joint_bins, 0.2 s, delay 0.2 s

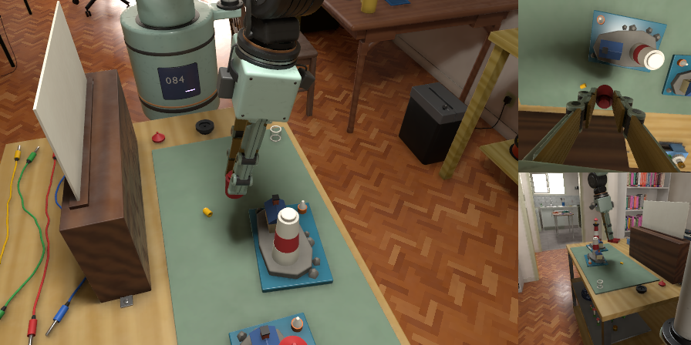R joints -8 38 103 -17 44 -63, 777 41 195, -3 -21 -98, 100 -9 -1, 32. Torso joints 154. Camera 1282 -59 696, -69 20 -69, 27 96 0

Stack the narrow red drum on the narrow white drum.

124 134 108 132 143 130 43 128
